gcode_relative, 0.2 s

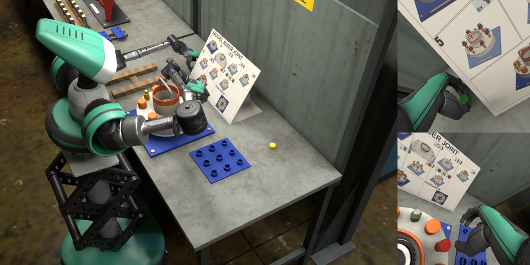R 474 -54 1020, 0 -1 -100, 97 -24 0, 42, tips 14 18 124, 24 75 125, 6 75 125, -10 41 63, -21 39 57. L 697 377 843, 1 1 -100, -100 1 -1, 18, tips 16 -31 124, 24 -62 125, 6 -66 125, -10 -40 60, -21 -40 54. Base. Camera -206 -1309 2220, 35 63 -70, 87 -49 -1

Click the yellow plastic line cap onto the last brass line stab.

T1 G91 G1 X23.9 Y-23.6 Z-7.0 A0.0 B0.1 C0.4 S41.4
T1 M100 (ring) 0.0 -0.3 1.2
T1 M100 (little) 0.0 0.4 1.0
T2 G91 G1 X0.1 Y0.2 Z10.3 A0.0 B0.0 C0.0 S2.7
T2 M100 (index) 0.4 -1.2 -0.6
T2 M100 (ring) 0.1 -0.9 -1.7
T2 M100 (little) -0.2 -0.3 -1.4
